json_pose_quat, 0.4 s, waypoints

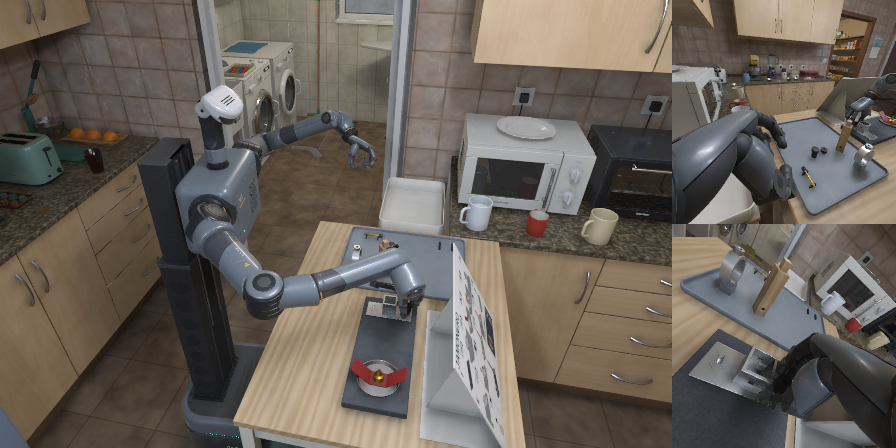R 636 -205 54, -1 0 -100, 27 96 0, 31, tips 16 23 124, 25 68 125, 6 71 124, -13 40 67. L 464 323 222, -1 -66 -75, -98 17 -13, 12, tips 17 -26 108, 26 -66 109, 6 -44 74, -13 -40 66. Base. Camera 551 -1178 1005, -10 82 -56, 99 12 0
{"right": {"position": [0.636, -0.205, 0.054], "rotation": [0.004, -0.136, -0.991, 0.000], "gripper": 0.031, "thumb": [0.016, 0.023, 0.124], "index": [0.025, 0.068, 0.125], "middle": [0.006, 0.071, 0.124], "ring": [-0.013, 0.040, 0.067]}, "left": {"position": [0.464, 0.323, 0.222], "rotation": [0.223, 0.586, -0.731, 0.270], "gripper": 0.012, "thumb": [0.017, -0.026, 0.108], "index": [0.026, -0.066, 0.109], "middle": [0.006, -0.044, 0.074], "ring": [-0.013, -0.040, 0.066]}, "base": [0.000, 0.000, 0.000]}

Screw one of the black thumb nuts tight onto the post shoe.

{"right": {"position": [0.637, -0.205, 0.055], "rotation": [0.004, 0.117, -0.993, 0.000], "gripper": 0.020, "thumb": [0.017, 0.027, 0.124], "index": [0.025, 0.065, 0.125], "middle": [0.006, 0.064, 0.124]}, "left": {"position": [0.463, 0.324, 0.222], "rotation": [0.220, 0.585, -0.732, 0.270], "thumb": [0.018, -0.026, 0.108], "index": [0.025, -0.066, 0.109], "middle": [0.006, -0.044, 0.075]}, "base": [0.000, 0.000, 0.001]}
